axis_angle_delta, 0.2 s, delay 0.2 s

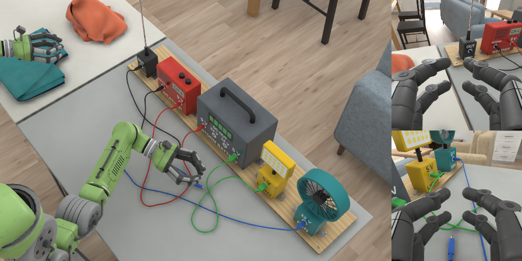R 570 -264 109, 26 -93 -24, -96 -26 -1, 15, tips 18 -15 146, 18 15 147, -18 15 147, -18 -16 147. L 597 411 194, 83 -48 -28, -49 -87 0, 15, tips 18 16 147, 18 -16 147, -18 -16 146, -18 16 147. Base. Camera 56 -708 1331, 43 38 -82, 66 -75 0

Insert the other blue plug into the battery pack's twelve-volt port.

right position: 0.4 3.1 -2.3; rotation: 0.62 0.39 -0.68 3.1; gripper: 1.5; thumb: 0.0 0.0 0.0; index: 0.0 0.0 -0.1; middle: 0.0 0.0 0.0; ring: 0.0 -0.1 0.0
left rotation: 0.72 -0.50 -0.49 0.1; gripper: 1.5; thumb: 0.0 0.0 0.0; index: 0.0 0.0 0.0; middle: 0.0 0.0 0.0; ring: 0.0 0.0 0.0
base: 0.0 0.0 0.0
